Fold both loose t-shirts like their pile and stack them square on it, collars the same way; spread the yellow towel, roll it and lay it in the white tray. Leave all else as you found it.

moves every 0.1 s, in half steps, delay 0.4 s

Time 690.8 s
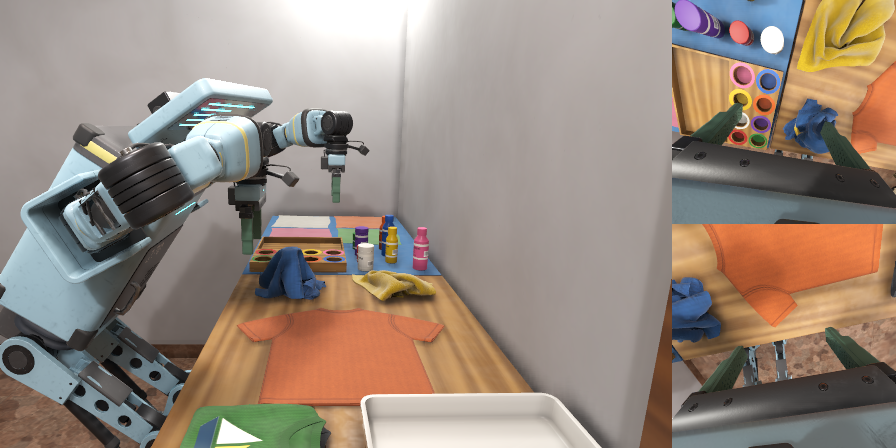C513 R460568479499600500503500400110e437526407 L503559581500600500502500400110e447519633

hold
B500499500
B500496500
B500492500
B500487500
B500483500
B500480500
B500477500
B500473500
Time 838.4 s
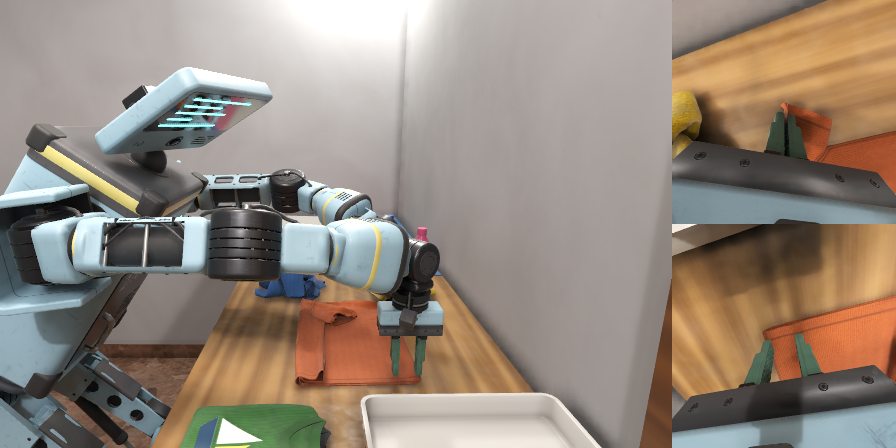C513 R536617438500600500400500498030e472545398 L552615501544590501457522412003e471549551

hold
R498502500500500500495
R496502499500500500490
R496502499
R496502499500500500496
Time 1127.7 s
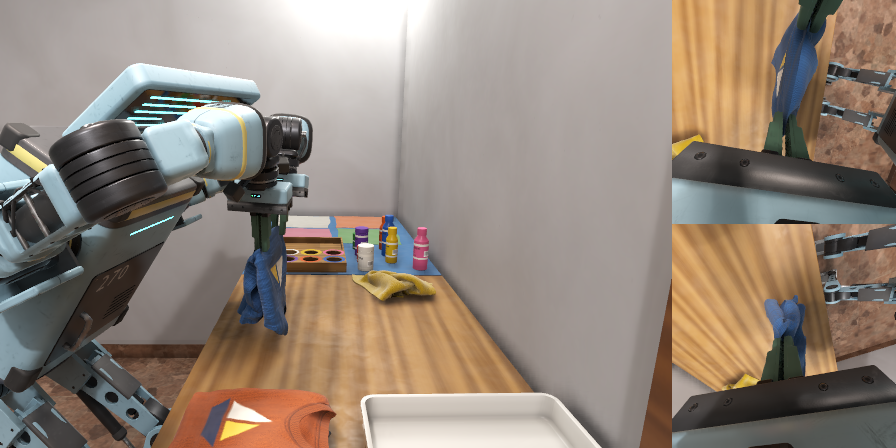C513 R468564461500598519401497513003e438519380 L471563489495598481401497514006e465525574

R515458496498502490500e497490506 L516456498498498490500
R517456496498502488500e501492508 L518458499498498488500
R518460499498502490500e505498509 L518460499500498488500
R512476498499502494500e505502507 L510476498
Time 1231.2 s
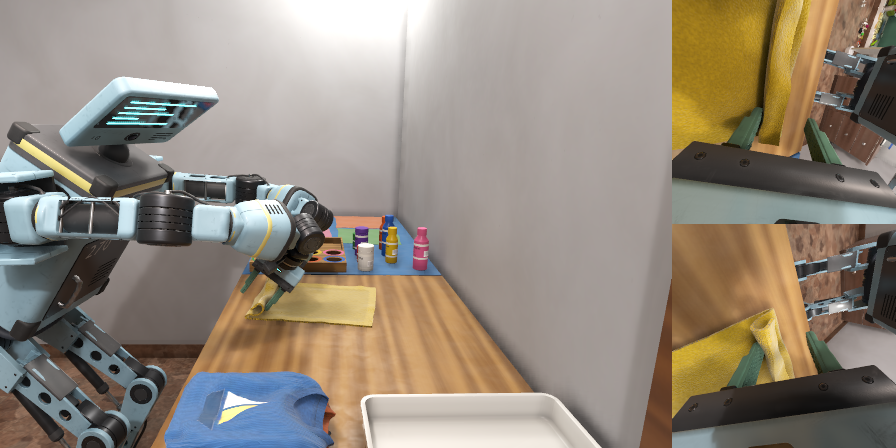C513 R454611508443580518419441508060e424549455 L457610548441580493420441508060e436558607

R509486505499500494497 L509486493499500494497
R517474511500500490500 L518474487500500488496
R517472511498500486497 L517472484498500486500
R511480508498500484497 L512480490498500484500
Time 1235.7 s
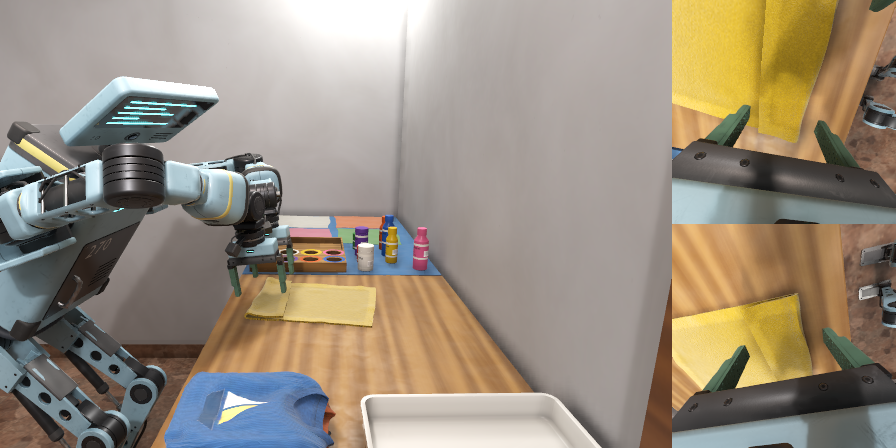C513 R458608511512599505401512509103e417528443 L461607545511599492401512509090e432543623

hold
hold
hold
hold
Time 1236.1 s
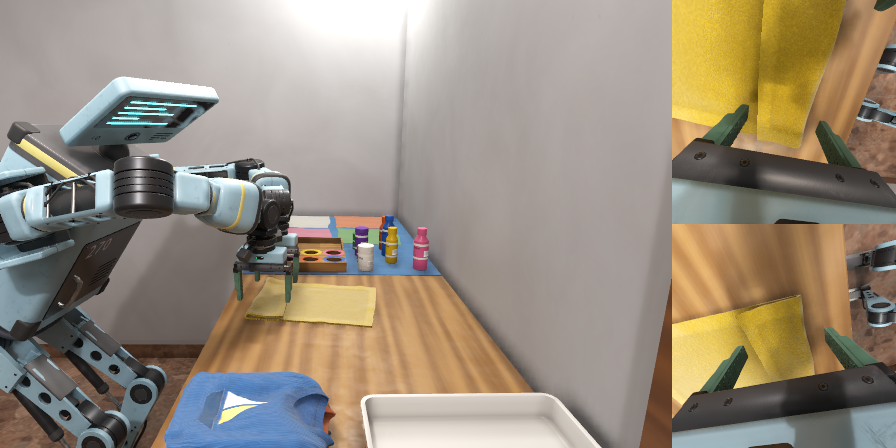C513 R460612511501600505400500509108e419533446 L462611545500600495400500509094e434547619

L502500502
hold
hold
hold
R502506498 L502506500500500500497
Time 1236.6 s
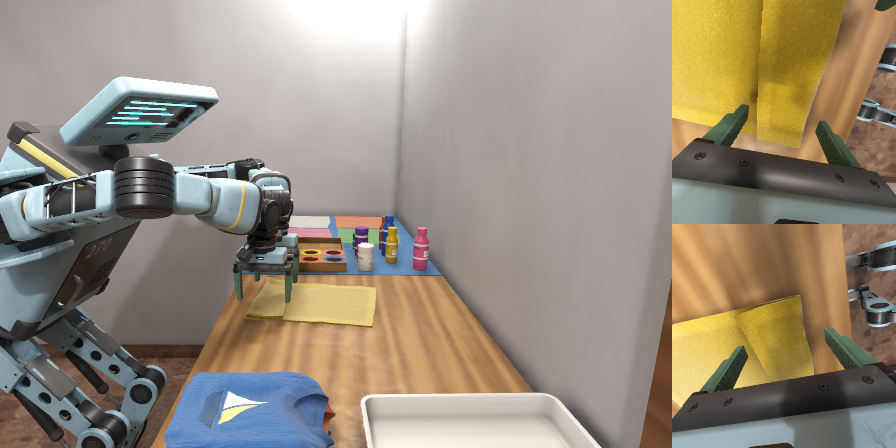C513 R460612511500600505400500509108e419533446 L462611545500600495400500509094e434547619

R504512499 L502510500
R504514501 L502514500500500500497
R504514501500500500497 L502512498500500500497
R502514500 L502512498
R502514500 L502512500
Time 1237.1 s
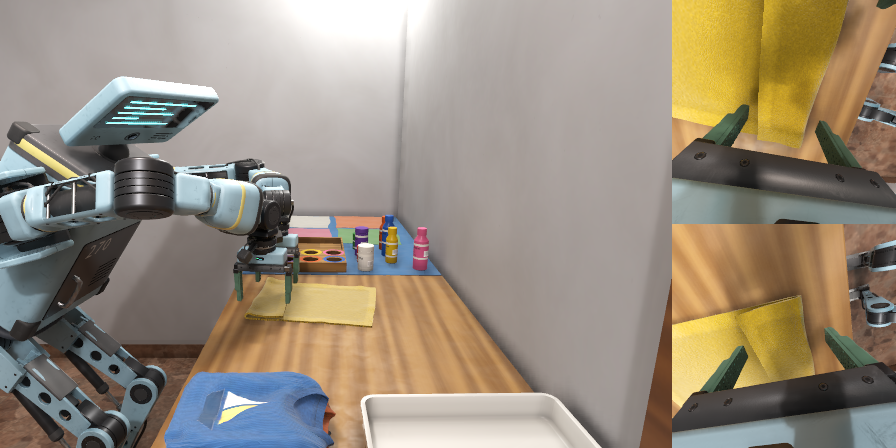C513 R460613510500600505400500509108e419534446 L463612545500600495400500509091e434547619

R502512500 L502514500
R502512498 L502512500
hold
R502502500 L500502500
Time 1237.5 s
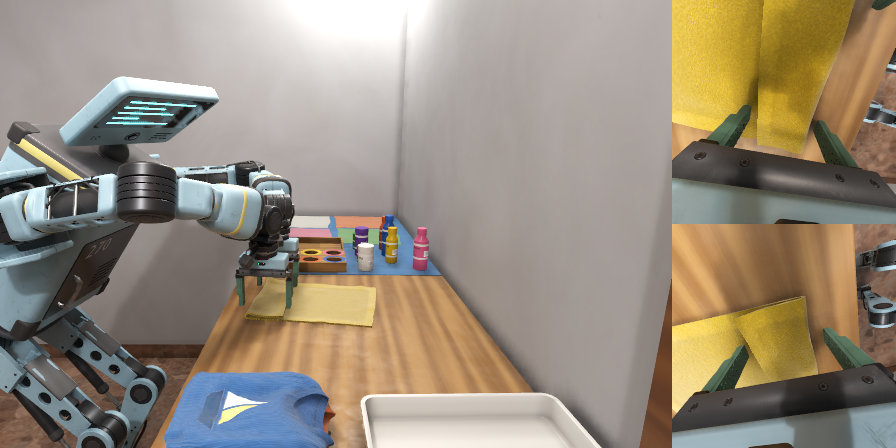C513 R461616511500600505400500509105e420535446 L463615545500600495400500509088e434548619

hold
hold
L500500500e500492498
R498498500500500500491 L500498500500500500493
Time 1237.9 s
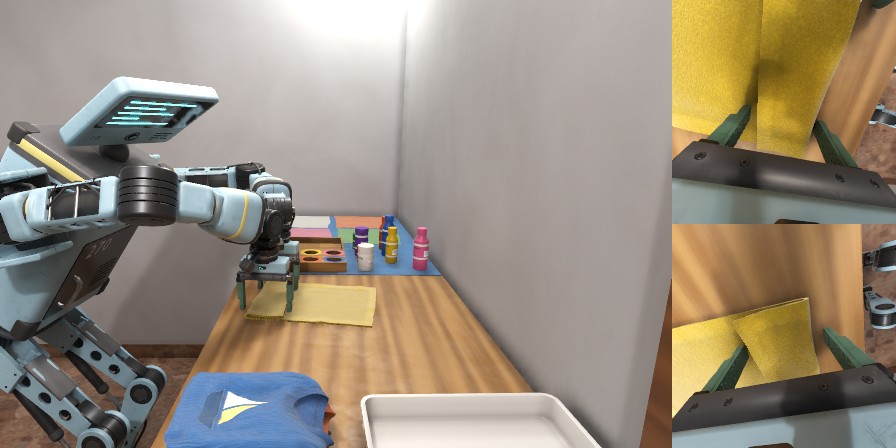C513 R461618510500600505400500509105e420537446 L463617545500600495400500509088e434550619

R496498501 L498498500
R494498501500500500491e498492500 L494498501500500500489
R492500501e498492500 L494500501
R490500500500500500492e498492500 L494500501500500500492
R490500500e498496498 L492500501
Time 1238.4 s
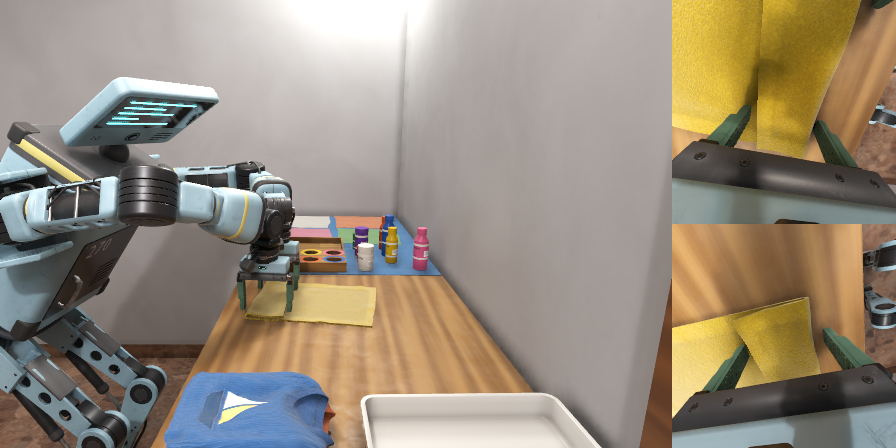C513 R461618510500600505400500509097e420537447 L463616545500600495400500509086e434549619

R492500501500500500490 L492500501500500500495
R492500501500500500490 L494500501
R490502500500500500492 L494502501500500502494
R490500500 L494500501
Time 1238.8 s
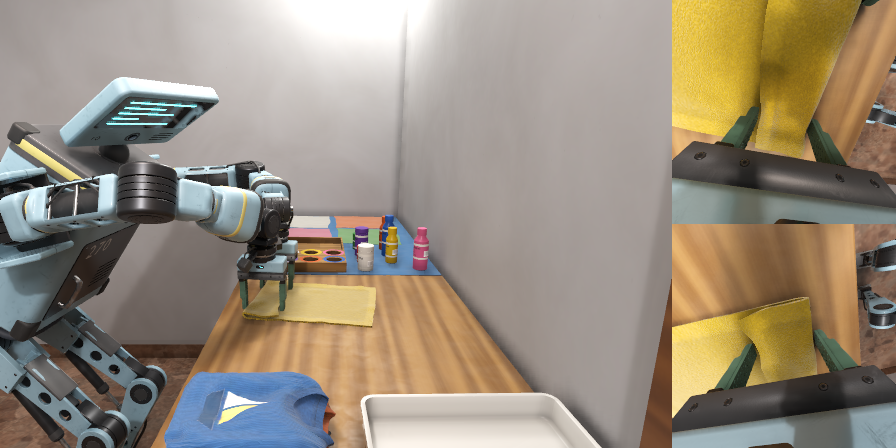C513 R459618511500600505400500509080e420535446 L462616545500600495400500509067e434549619

R492500501 L494500499500500500500
L496500499
R498500500
hold
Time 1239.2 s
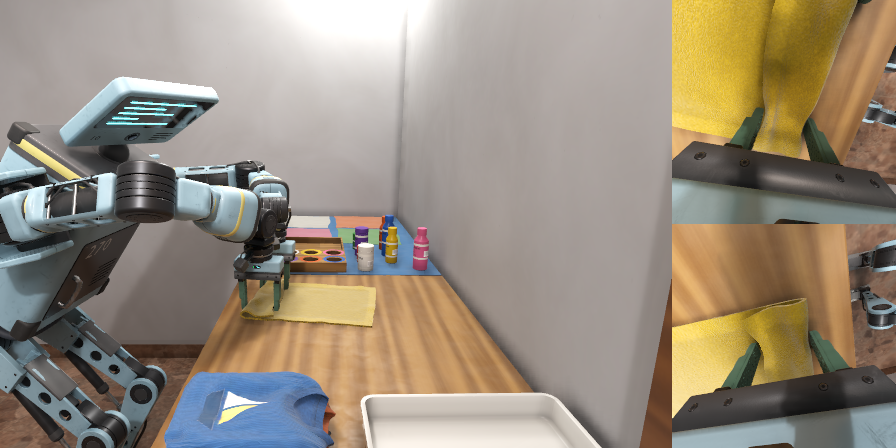C513 R457618511500600505400500509063e420535446 L461616545499600495400500509056e434548620

hold
R498500500500500500493 L496500499500500500493
R494500501500500500490 L494500501500500500490
R492500501500500500490 L494498501500500500494
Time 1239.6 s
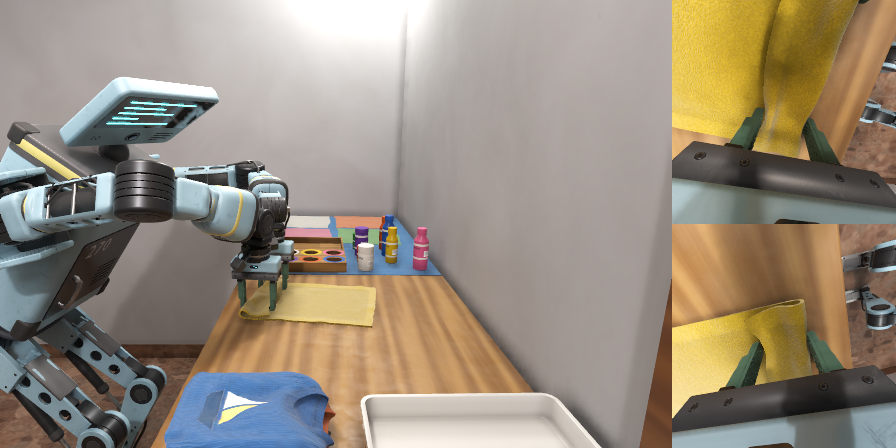C513 R456618511500600505400500509062e419535445 L460616545499600495400500509056e434548620

R492500501500500500490 L494500501500500500490
R492500501 L492500501
R492500501500500500490 L492500501500500500495
R494500501500500500490 L494500501
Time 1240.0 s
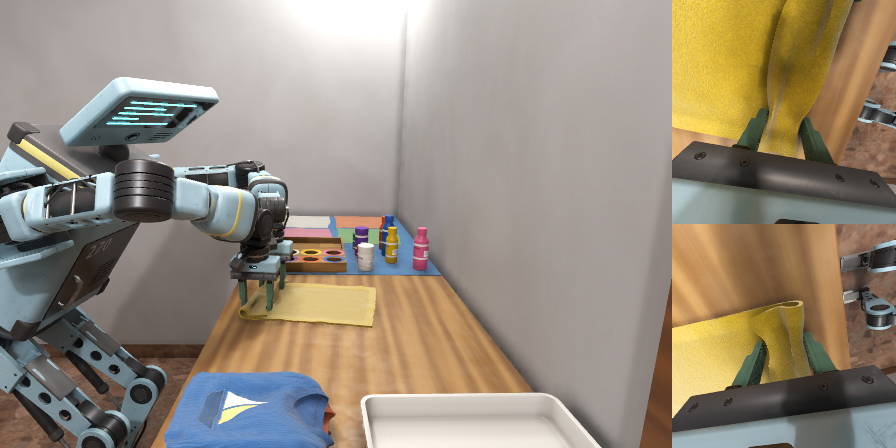C513 R455618511500600505400500509051e419535445 L459616546500600495400500509043e433548620

R494500501500500500492 L494500499500500500493
R492500501 L492500501
R492500501 L494500501
hold
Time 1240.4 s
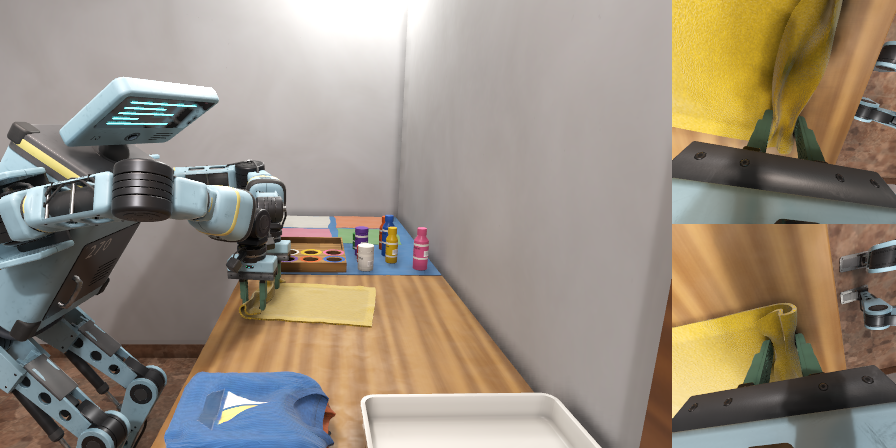C513 R453617511500600506400500509032e419534444 L457616546500600495400500509031e433548621

R498500500 L498500500
hold
L500500500
hold
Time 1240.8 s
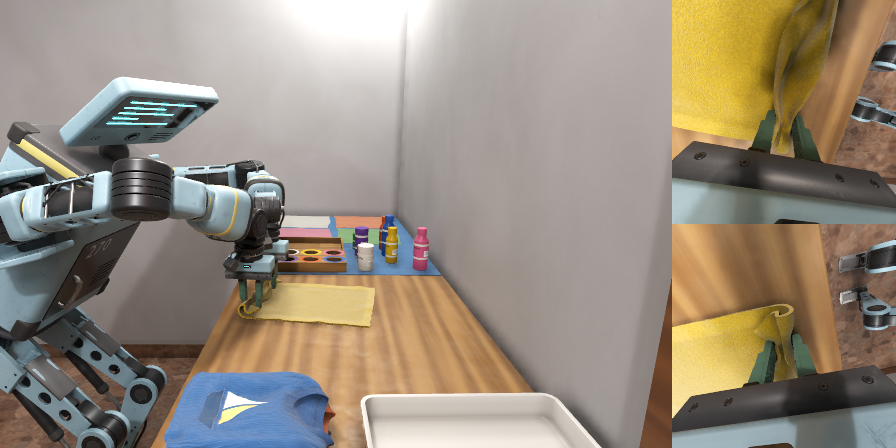C513 R452617511501600506400500509024e419534444 L456616546500600495400500509025e433548622

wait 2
R498500500500500500494 L498500500500500500494
R496500501500500500490 L496500499500500500490
R496500501 L496500501500500500490
R496500499500500500492 L496502501500500500492
R496500499 L496502501
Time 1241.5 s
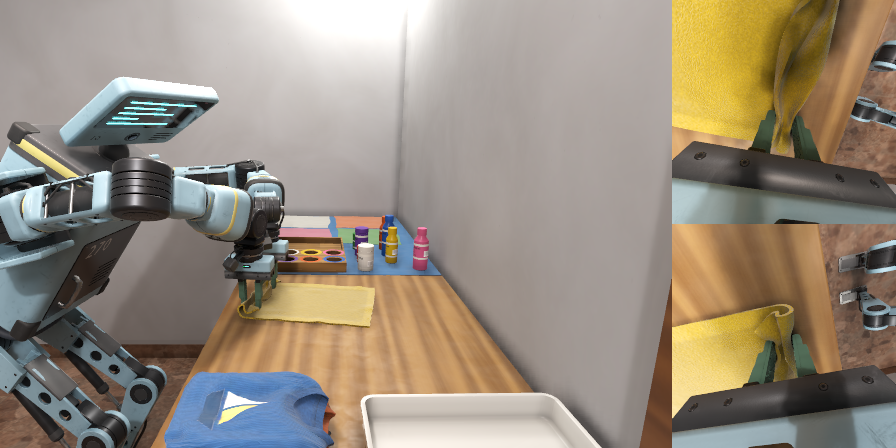C513 R452617511500600506400500509024e419534444 L456616546500600495400500509025e433548622

R494502499 L496502501500500500495
R494502499 L496500501500500500495
R496502499 L496500501
hold
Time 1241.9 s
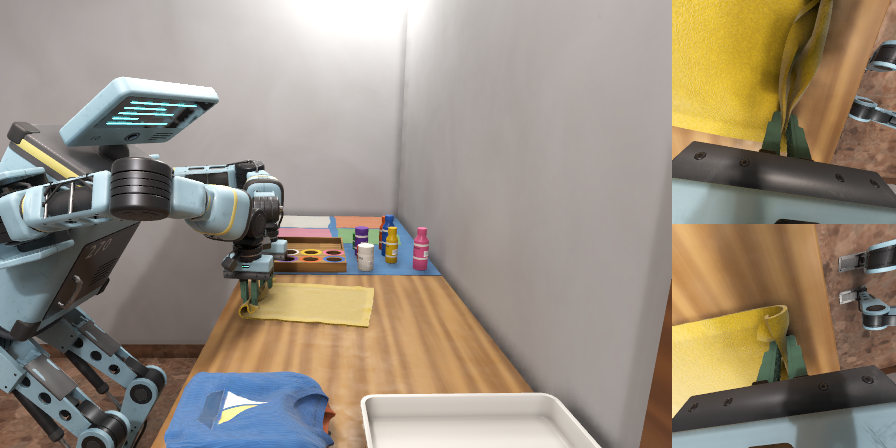C513 R451617511501600506400500509008e419533444 L455616546500600495400500509009e433548622

R498502500499500504500 L500500500500500502500
R498500500500500514500 L500500500500500514500
R500496500504500525500 L500498500500498526500
R502496500508500529500 L502496500501498531500
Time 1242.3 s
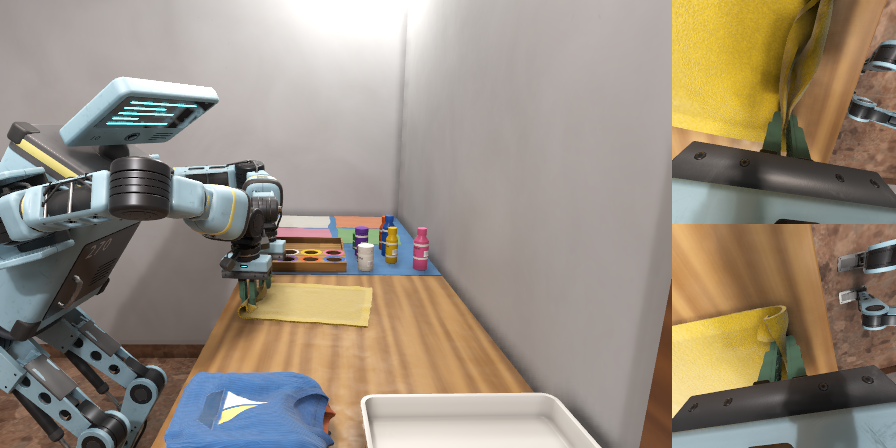C513 R450617512501600506400500509008e418533443 L454616546500600495400500509008e433548622

R502496500507500531500 L502494500499500530500
R500494500505500531500 L502494500499500532500
R500494500506500529500 L504496501501500533500e504512472
R502496498505500531500 L502498500501500531500
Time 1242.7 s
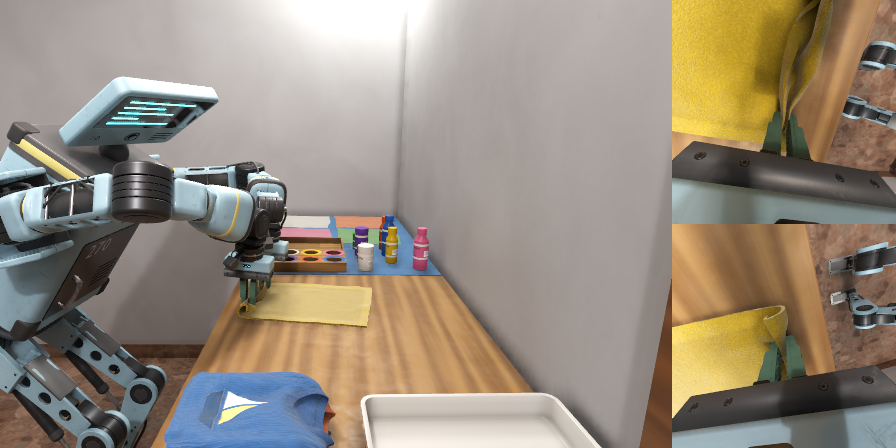C513 R450617512491599507401490510008e419536444 L454616546490599494401490509008e433550621

R504498499505500531500 L502498500501498531500
R504498501503500531500 L504498501501498531500
R502498500504500529500 L504500501503500531500
R502500498504500529500 L504500501503500531500
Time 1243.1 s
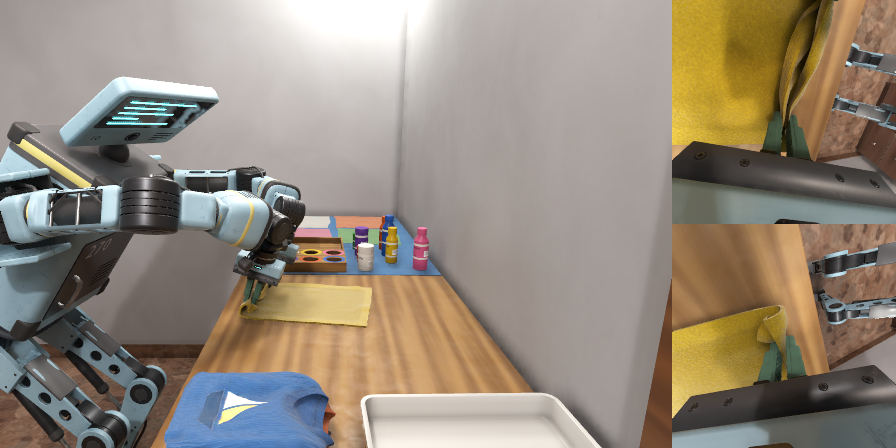C513 R450616512469594512406468509008e421542447 L455615546467594494406468509008e435553616

R504500499504500529500 L504500501503500531500
R504500499503500531500 L504500501503500531500
R502500498502500529500 L504500501502500529500
R500500498501500518500 L502500500501498518500
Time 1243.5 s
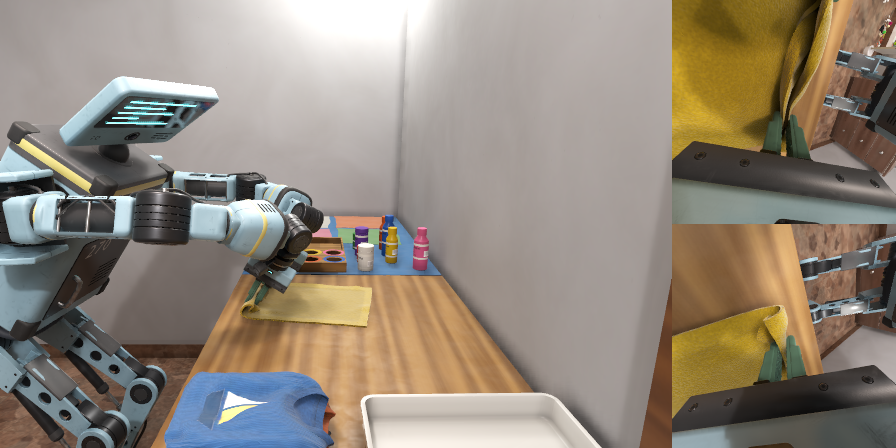C513 R451615512449584515415447508008e424549453 L456614546447585495415448508008e436557608

L500500502
hold
R500500500
hold
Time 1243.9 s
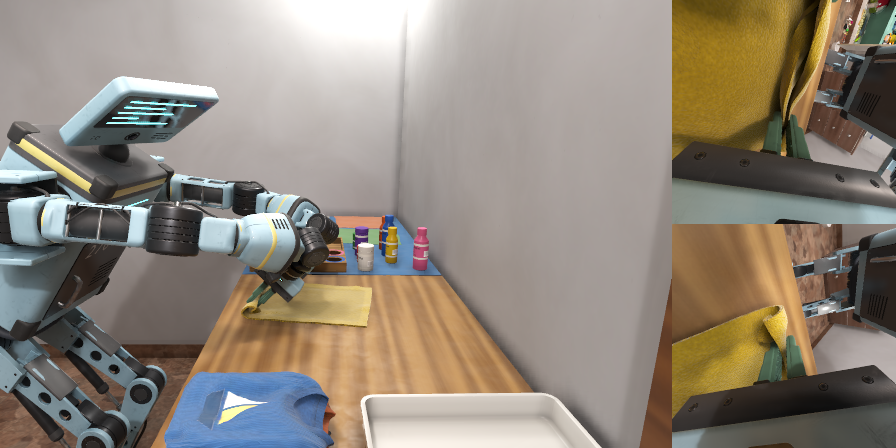C513 R452615511432571517429430507008e426557462 L457614546430571496429430507008e435563596

hold
hold
hold
hold
hold
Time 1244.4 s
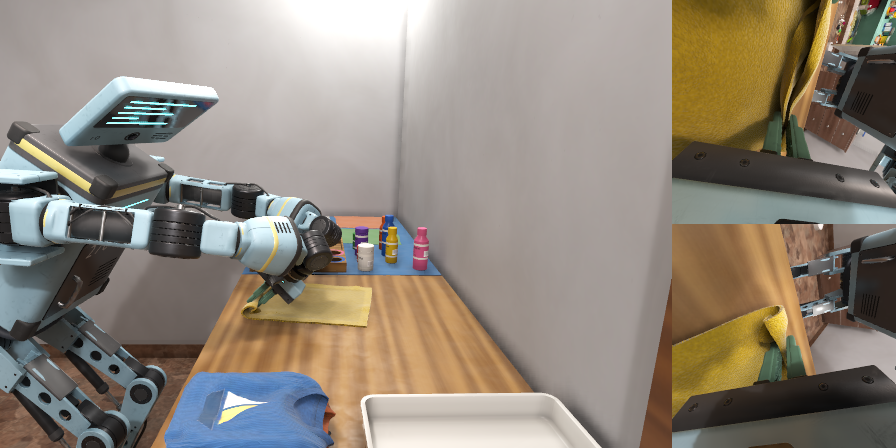C513 R452615511430569517431428507008e426558464 L457614546428569496430428506008e435564594

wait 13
R506500499500500490500 L506500499499500492500
R514500498499500480500 L512500500497500481500
R519498497499502478500e497470477 L516500500495498477500e505476533
R516500498499502480500 L516502498495498479510
R510500498500500486500 L510500500498500488500
R504500499501500494506 L504500499499500494500
R498500500 L500502500500500498495
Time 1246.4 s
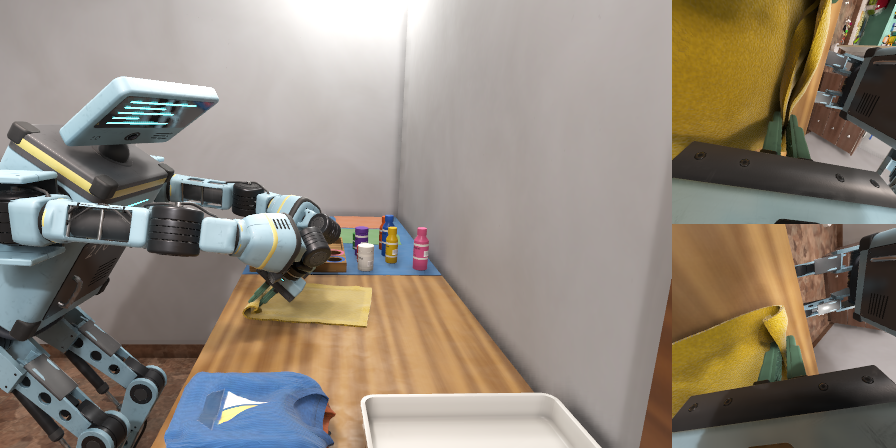C513 R453615511435574517426433507008e426555461 L458614545433574495426433507008e436562597

R496498501500500500512 L496500501
R496496501 L494498501500500500506
R494496501500500500506 L494496499500500500513
R494496501 L496496499
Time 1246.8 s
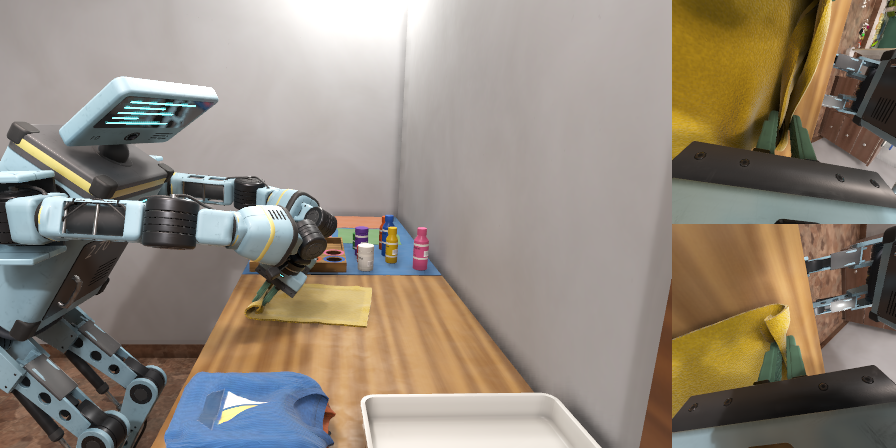C513 R456615511443580518420441508008e425552459 L460614545441580493420441507018e436559601

R496496501 L496498499
R504492501501500496500 L502494500499500496500
R510490500499500492500 L508492499499500492500
R512490498499500492500 L512490498499500492500
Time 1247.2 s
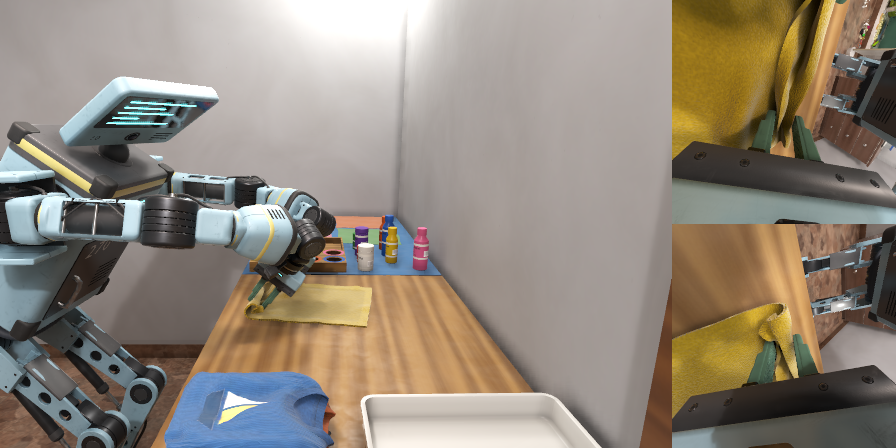C513 R454614511443580518420441508026e425551457 L459613546441580494419441507026e436559602

R512490498499500492504 L512490498499500492504
R512490498500500490500 L514490498499500492500
R512490500498500488505 L514488500498500490505
R506486499497500481500 L508484499497500479500
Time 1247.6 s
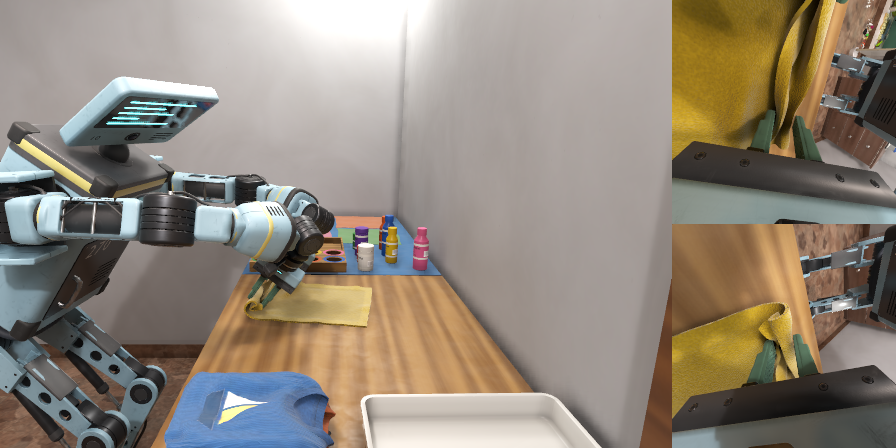C513 R455613511445582518418443508026e425549456 L459612546443582493418444508026e436557604

R500480500496500473505 L500480500498500471505
R496476499497500467500 L496476499497500467500e494462550
R496478499497500467500 L496476499497500469500e491460547
R494486499497500469500 L494484501497500469500
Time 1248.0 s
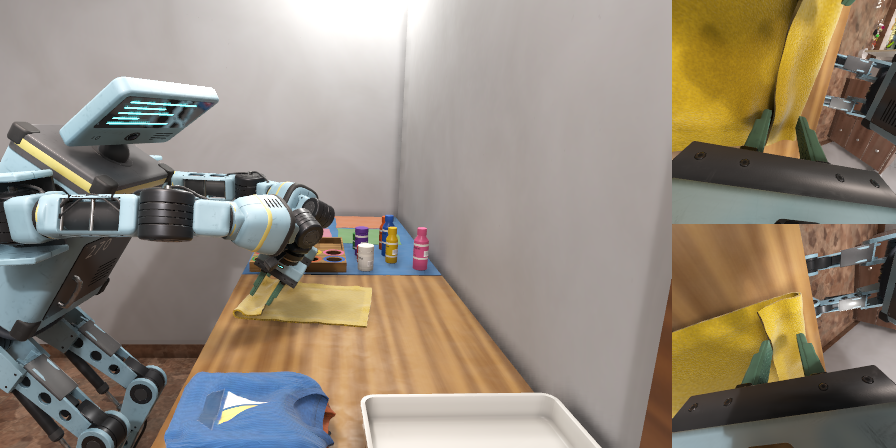C513 R458611511452586517414450508035e424547455 L462610545449586493414450508036e436555604

R492492501496500471503e482460475 L492492501497500469500
R490496500496500471500 L490496502496500471500
R488496500499500469500 L490494500498500471504
R488496500499500469500 L488496500498500471500
